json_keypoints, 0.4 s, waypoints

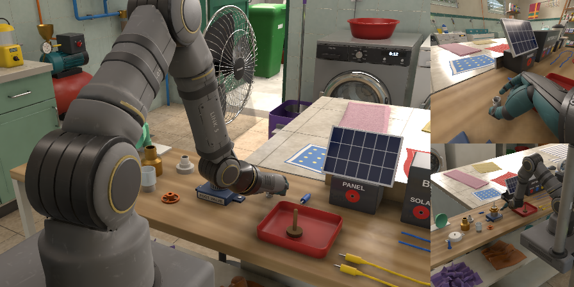R 557 -14 19, 62 31 -72, 45 -89 0, 20, tips 13 17 105, 13 63 105, 5 37 62. Base. Camera -226 -348 494, 79 48 -39, 51 -86 -2
{"arm": {"points": [481.8, -51.9, 104.7, 547.7, 3.7, 18.9, 565.8, -32.5, 18.9], "thumb": [13.0, 16.6, 104.5], "index": [13.2, 62.6, 104.9], "middle": [5.3, 36.6, 62.2]}, "base": [0.0, 0.0, 0.000]}

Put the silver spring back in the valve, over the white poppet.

{"arm": {"points": [481.9, -51.8, 104.4, 549.3, 0.7, 18.5, 564.3, -29.3, 18.5], "thumb": [13.1, 21.9, 104.5], "index": [13.2, 58.6, 104.9], "middle": [5.3, 36.8, 61.8]}, "base": [0.2, -0.6, 0.000]}
